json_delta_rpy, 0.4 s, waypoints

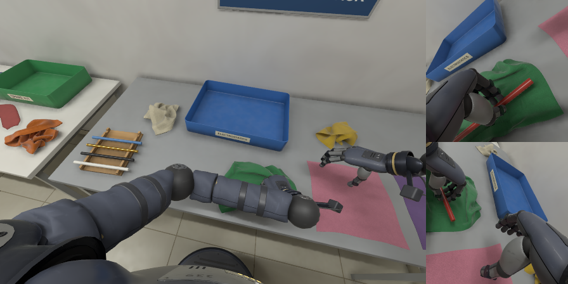R 458 -343 133, 5 6 -100, 60 80 8, 80, tips 15 0 124, 21 94 125, 4 94 125, -12 95 121, -28 95 107. L 392 -165 38, 5 1 -100, -98 -17 -5, 6, tips 16 -35 124, 21 -57 125, 3 -56 125, -12 -53 121, -28 -52 110. Base. Head 10 52. Camera 124 13 642, 60 11 -79, 17 -98 0

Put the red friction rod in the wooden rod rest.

{"right": {"position": {"x": -0.1, "y": -0.1, "z": -0.2}, "thumb": {"thumb_x": 0.1, "thumb_y": -0.3, "thumb_z": 0.0}, "index": {"index_x": -0.1, "index_y": 0.1, "index_z": -0.3}, "middle": {"middle_x": 0.0, "middle_y": -0.2, "middle_z": 0.0}, "ring": {"ring_x": 0.0, "ring_y": -0.2, "ring_z": 0.0}}, "left": {"position": {"x": 1.6, "y": 4.5, "z": 3.0}, "rotation": {"roll": 0.1, "pitch": -0.3, "yaw": -0.3}, "grip": 0.00, "thumb": {"thumb_x": 2.1, "thumb_y": -22.2, "thumb_z": -8.7}, "index": {"index_x": -0.8, "index_y": 12.5, "index_z": -4.9}, "middle": {"middle_x": 0.6, "middle_y": 5.5, "middle_z": -2.5}, "ring": {"ring_x": 0.2, "ring_y": 2.5, "ring_z": -0.8}, "little": {"little_x": 0.1, "little_y": -0.4, "little_z": 0.0}}, "base": {"forward": 0.5, "left": 0.0, "turn_left": 0.0}, "head": {"pan": 0.1, "tilt": 0.0}}
